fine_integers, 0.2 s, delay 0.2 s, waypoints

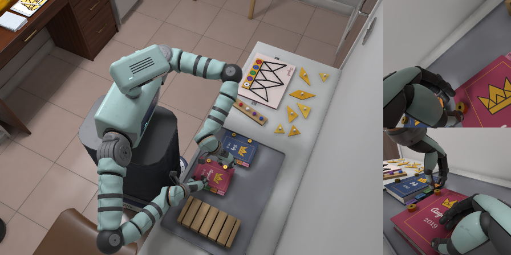R 373 -126 47, -15 69 -71, 97 22 1, 23, tips 13 22 104, 20 57 105, 5 58 105. L 470 -38 68, 0 0 -100, -100 -10 0, 23, tips 13 -21 105, 20 -56 105, 5 -58 106. Base. Camera 547 -639 1438, -18 46 -87, 94 33 -2
37264,-12603,4734,-15262,-19224,-6412,2273,1285,2186,10415,1952,5669,10489,546,5768,10482,46986,-3762,6781,-23292,21072,32,2324,1291,-2118,10467,2027,-5645,10493,518,-5759,10566,0,0,0

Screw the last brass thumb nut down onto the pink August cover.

37325,-12579,4425,-15404,-19141,-6378,2554,1250,2231,10416,1949,5646,10490,445,6189,10736,47023,-3793,5222,-23151,21182,28,2385,1276,-2131,10466,2025,-5653,10492,516,-5766,10563,55,-5,-3
